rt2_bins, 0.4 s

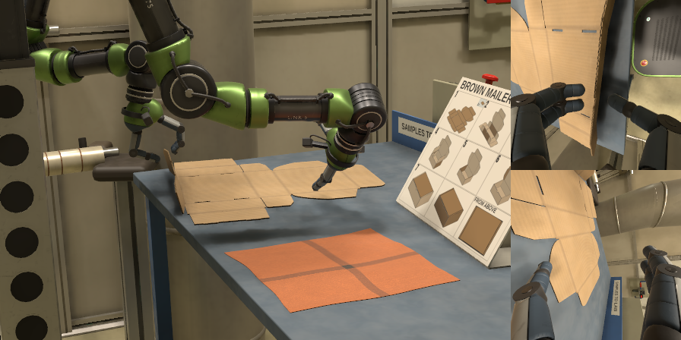R 518 -126 114, 2 96 -26, 18 25 95, 126, tips 0 -75 145, 12 74 146, -12 74 147. L 239 91 91, 42 -9 -90, -88 18 -43, 29, tips 0 24 130, 12 -22 130, -12 -23 131. Base. Camera -243 -1759 536, 34 91 -25, 93 -36 -4

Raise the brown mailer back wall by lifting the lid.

0 140 110 129 160 147 106 0 128 128 128 128 128 128 128 128 128 131 123 116 128 130 128 195 128 128 128 128 128 128 128 128 128 128 128 128
